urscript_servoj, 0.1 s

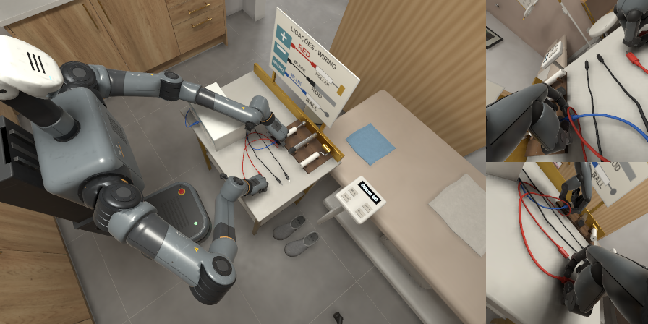R joints 50 75 -98 118 2 -49 91, 498 -239 800, 6 -17 -98, 99 16 4, 0, tips 16 36 106, 25 55 108, 6 45 63, -14 42 57. L joints 61 11 -62 52 64 -40 -18, 687 -85 830, 14 2 -99, -46 89 -4, 0, tips 15 -35 107, 25 -54 110, 6 -45 63, -14 -43 56. Torso joints 681. Base. Camera 293 -487 1827, 19 35 -92, 88 -47 0
servoj([0.8689, 1.3051, -1.7073, 2.0534, 0.0318, -0.8550, 1.5900]) # right
rq_move(255) # right
set_thumb([0.016, 0.036, 0.106]) # right
set_index([0.025, 0.055, 0.108]) # right
set_middle([0.006, 0.045, 0.063]) # right
set_ring([-0.014, 0.042, 0.057]) # right
servoj([1.0637, 0.1946, -1.0900, 0.9044, 1.1243, -0.7034, -0.3189]) # left
rq_move(255) # left
set_thumb([0.015, -0.035, 0.107]) # left
set_index([0.025, -0.054, 0.110]) # left
set_middle([0.006, -0.045, 0.063]) # left
set_ring([-0.014, -0.043, 0.056]) # left
set_torso([0.681])
set_base([0.000, 0.000, 0.0000])

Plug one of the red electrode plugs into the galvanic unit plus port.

servoj([0.8682, 1.2982, -1.7078, 2.0453, 0.0392, -0.8527, 1.5908]) # right
set_thumb([0.020, 0.047, 0.101]) # right
set_index([0.024, 0.042, 0.100]) # right
set_middle([0.006, 0.045, 0.064]) # right
set_ring([-0.013, 0.042, 0.057]) # right
servoj([1.0725, 0.1838, -1.0867, 0.8796, 1.1409, -0.7022, -0.3403]) # left
set_thumb([0.020, -0.054, 0.097]) # left
set_index([0.023, -0.036, 0.097]) # left
set_middle([0.006, -0.045, 0.064]) # left
set_base([0.000, 0.000, 0.0002])
